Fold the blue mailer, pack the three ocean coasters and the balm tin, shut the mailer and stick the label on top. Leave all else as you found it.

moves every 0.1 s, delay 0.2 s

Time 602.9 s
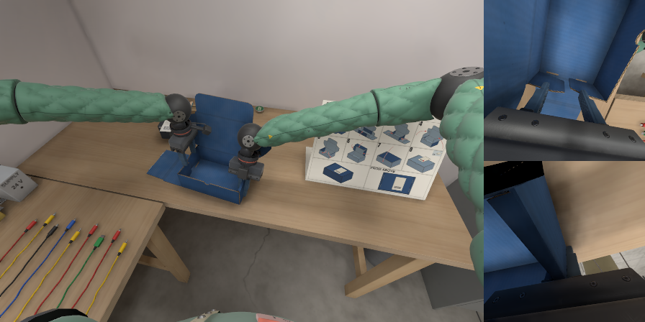C548 R499662357487592464594500466009e620562355 L450647388499600500469500405057e342554336 E502548

R496508491492500503500
R496507491
R496507491
hold
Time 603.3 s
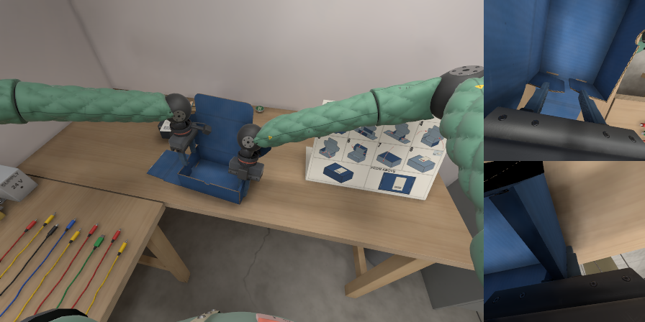C548 R499662357488593465594500465010e620562355 L450646388499600500469500405057e342554336 E502548

hold
R496508492492500503490 L496503496498499500509
L491488497499495499512
Re500520498 L480476501500486499500e487490486
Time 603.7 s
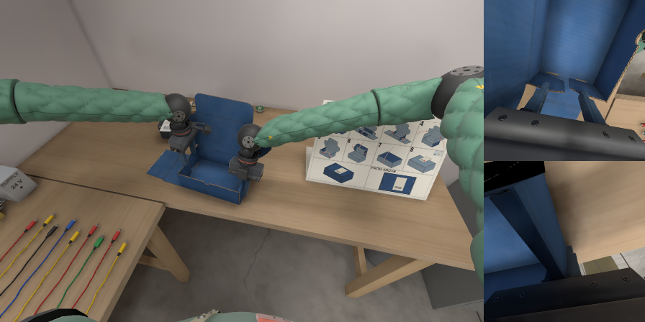C548 R499662356487592464594500465009e620562354 L450646387499600500469500405058e342553335 E502548

R499509492 L470469506501477500503e484486482
L464482509500471500500e485495482
L462495512500467500500e486502483
L461502513500464500500e486504483
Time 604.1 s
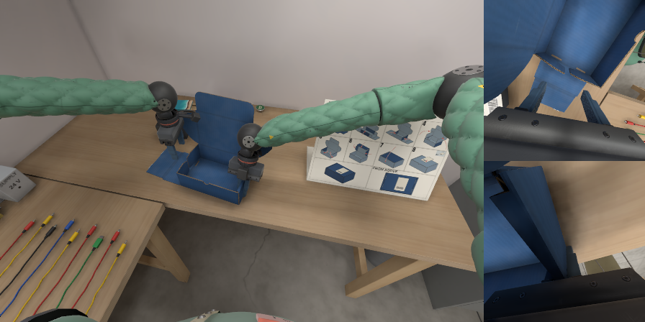C548 R499661355486592464593500464009e621561352 L438636389500600501500501400066e334549324 E502548

L461503513500464500497e489505486
L462503513500465500500e491505487
L462503514500465500500e493505489
R500509492 L460503513500464501500e492505489
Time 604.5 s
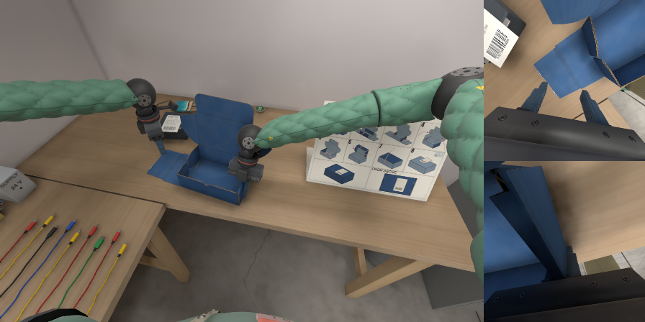C548 R499663354487592464593500464009e621562352 L421639395501600500551500414063e327551315 E502548

L462505513500465501497e494505492
L463518513500467500500e496507494
L468533511500473500500e500512500
L481543506500484501500e506516509
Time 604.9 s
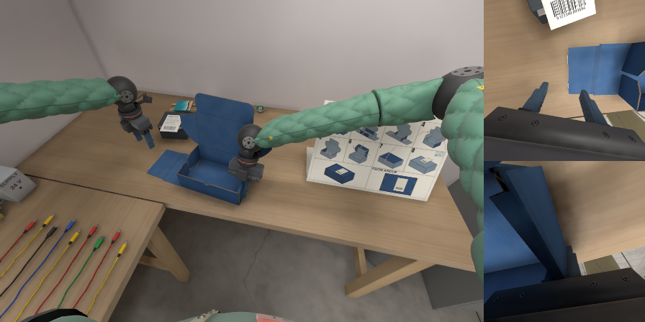C548 R499661354487592464593500464009e621561352 L406641401500600500585500447060e324551310 E502548

L494547501501494501500e508518512
L502538499e509516513
L504524498e507511510
L504512498
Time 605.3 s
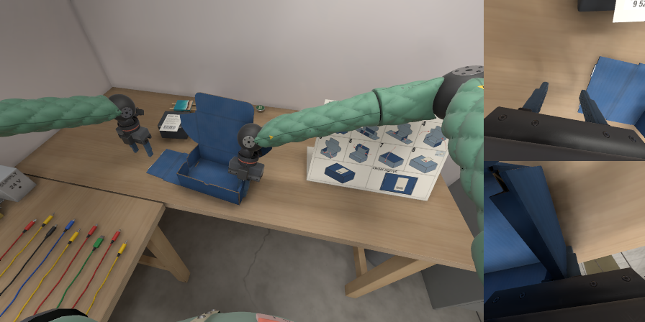C548 R500661354487592464593500464009e622561352 L399661403500600500594500466060e325558311 E502548

L502505498
hold
L501500499
hold
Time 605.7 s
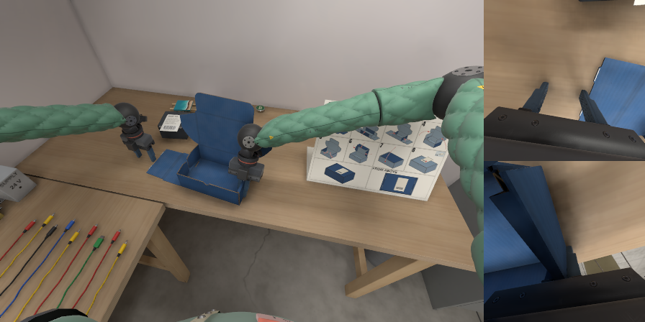C548 R500661354487592464593500464009e621561352 L400665403500600501594500465060e325559312 E502548

hold
L505500499500501500500
L509500500
L511500499500501500500
L508499498
L506496497
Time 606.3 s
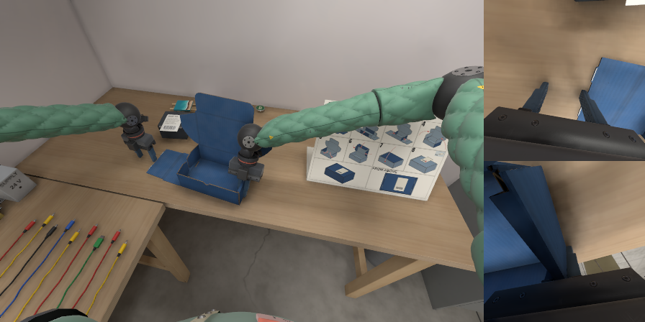C548 R500661355487592464593500464009e622561353 L401665403500600500594500465060e326560313 E502548

L506492497
L507487497
L508484497
L511481496
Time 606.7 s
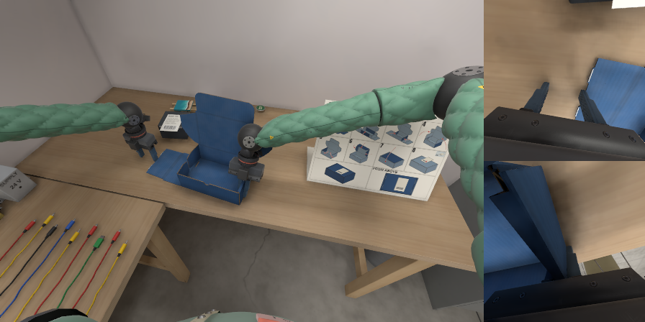C548 R500661354487592464593500464009e622561352 L403663403499600501593501464057e327559313 E502548

L513479495
L517480494e505494508
Re497517500 L521484492
L524493491
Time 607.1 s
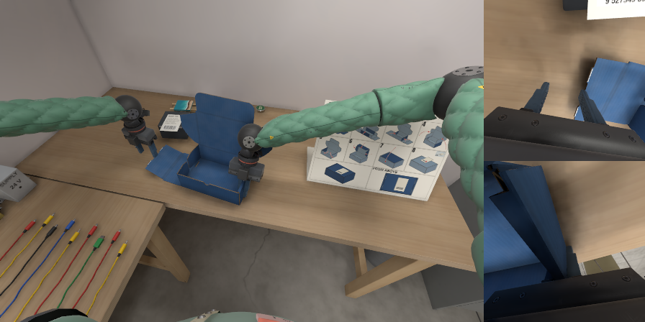C548 R500661354487592464593500465009e622561352 L405656402499600501593501464057e326557313 E502548

L520503493
L517517493
L514525494500500500500
L511525495
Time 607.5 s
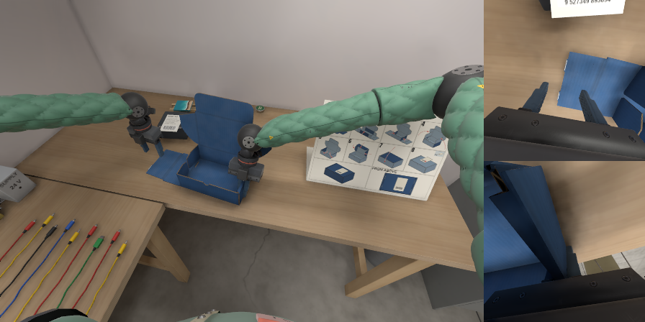C548 R499661354486592464594500465009e621561353 L413653399500600500593500464060e327555316 E502548

L508519496
L506509497
L506503497
L507503497
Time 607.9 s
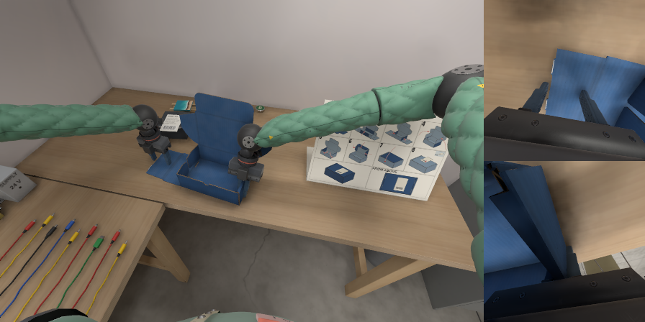C548 R499661354487592464594500465009e621561353 L418664397500600500593500464060e330560319 E502548

L508502496
L506498497
L504492498
L504484498
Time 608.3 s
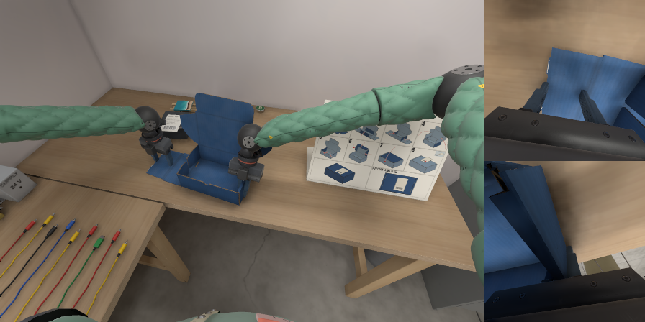C548 R500661355487592464594500465009e621561353 L420664396500600500593500464059e331560320 E502548

L505478497
L506476492499500497500
L508476486498500494500e495492494
L509475481495500493500e495493493
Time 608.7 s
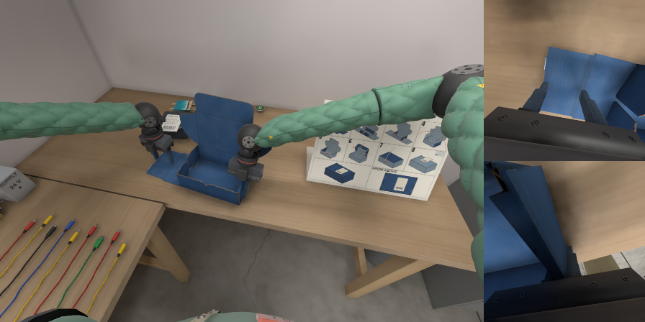C548 R499661354487592464594500465009e621561353 L421658395500600500593500464060e330559319 E502548

L511474478492500492500
L514475476490499491500
L518479473488499492500
L525483474488499495500
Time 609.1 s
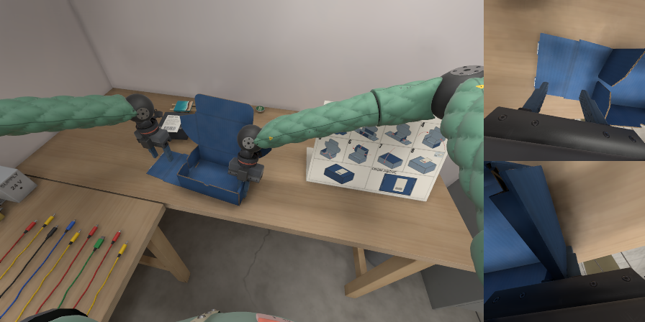C548 R499663354487592464593500464009e621562353 L425649388510599493593488465060e327557314 E502548

L530489478489500498500
L530497483491500501500e518501526
L529503487492500502500e520501527
L524508491494500502500e520506525
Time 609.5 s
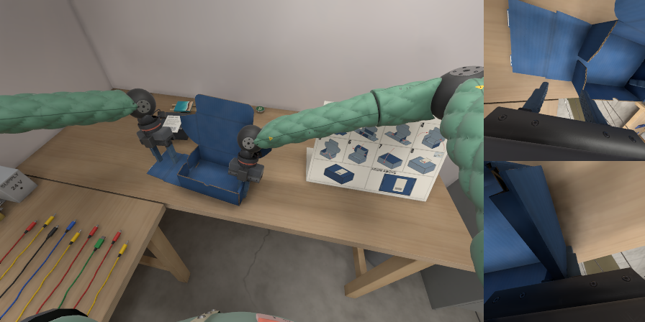C548 R499662355487592464593500464009e621562353 L436642377518595476592475469060e330556319 E502548

L519512493496500502500e517505521
L513514493496501504500
L510510496496502507494
L509510497496502509500
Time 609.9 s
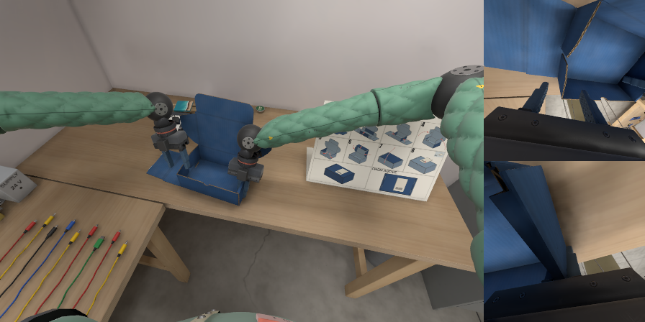C548 R499661354487592464593500464009e621561353 L445646373514594468593476471060e336557327 E502548

L509510496496503510482
L504511498497503511500
L498511500497503511483
L495510501497504510500
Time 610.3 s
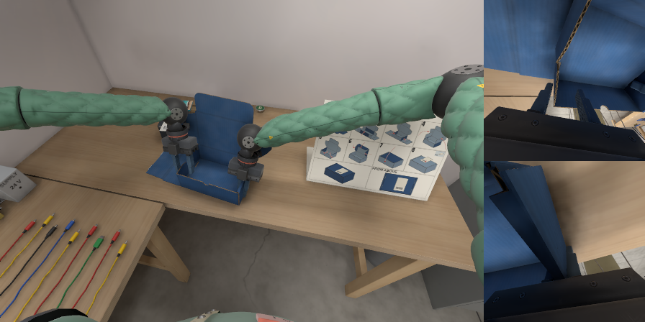C548 R499661354487592464593500464009e621561353 L449651372500592462594487469042e345558336 E502548

L494509501498504509484
L493508502500502506500
L493508501
L495505501
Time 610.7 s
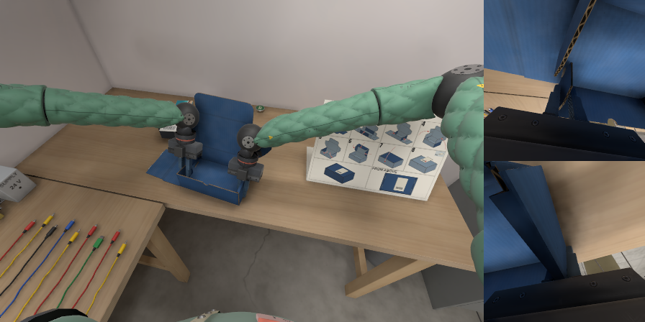C548 R499661354487592464593500464009e620561353 L446655373485590459593499464009e350558341 E502548

L499501500500500500500
hold
hold
hold
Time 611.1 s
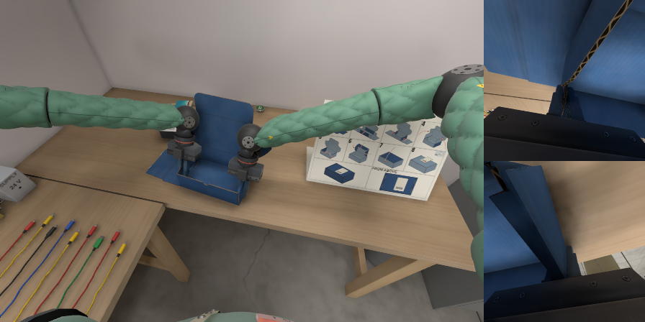C548 R499661354487592464593500464009e621561353 L444658373484590459593500464008e350559340 E502548

hold
L501498500
hold
L501498499
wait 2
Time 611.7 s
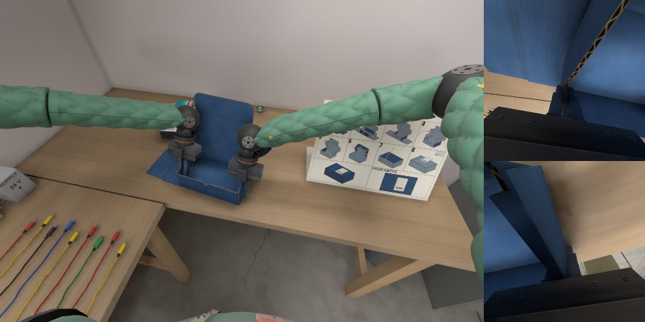C548 R499661354487592464593500465009e620561353 L445657373484590459593500464008e350559341 E502548

hold
L500499499500500500526
hold
hold
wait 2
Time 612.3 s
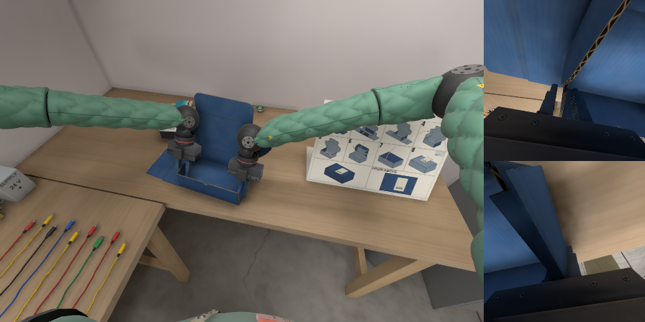C548 R499661354487592464593500465009e620561353 L444657373484590459593500464034e350559340 E502548

hold
L502489500503500499508
L502473502508500497500e494486495
L498459505513500495508e484478486
L491451511517500494500e475477476
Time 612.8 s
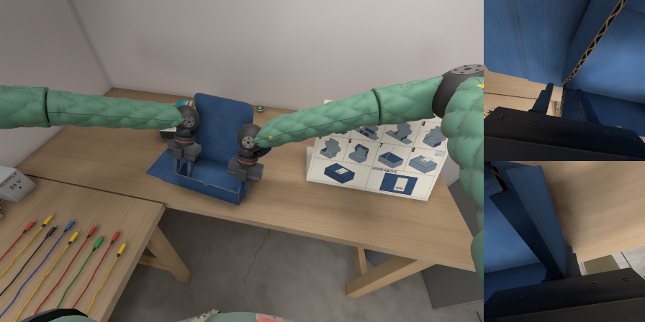C548 R499661354487592464593500465009e620561353 L445656373485591461593500464042e349558340 E502548

L478460519516500494503
L461482526511500496500
L449498531508500497500
L445503533507500498500e480502475
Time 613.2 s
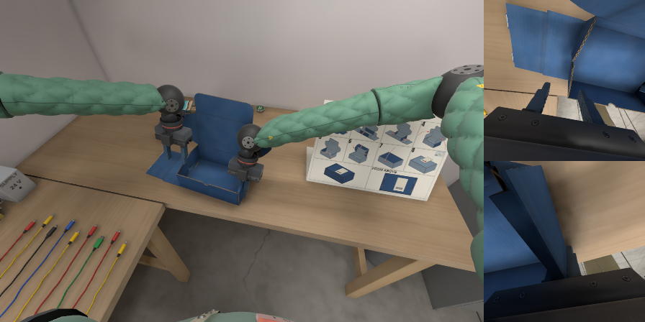C548 R499661354487592464594500465009e620561353 L438638380494598484593500464053e335549326 E502548

L446503532507500498505
L447503532507500498500
L451512528506500498500
L459527524505500499500e495510494
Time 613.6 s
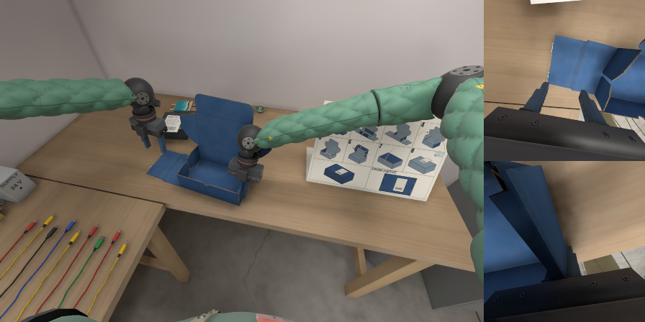C548 R499662354487592464594500465009e621561353 L414640395498600494593500464058e326551313 E502548

L473541516504500499500e502512503
L489547507
L500542500
L504531498
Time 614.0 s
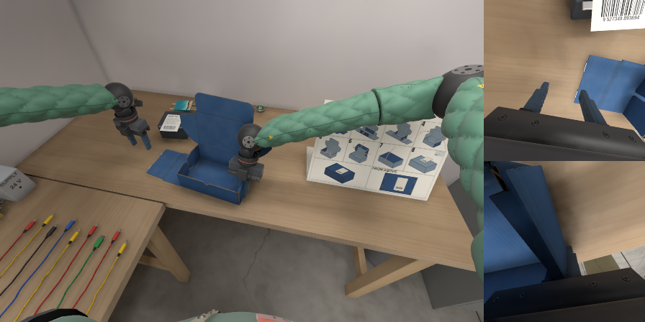C548 R500661354487592464594500465009e621561353 L399652404500600500593500464058e325554311 E502548

L504518498
L503508498
hold
hold
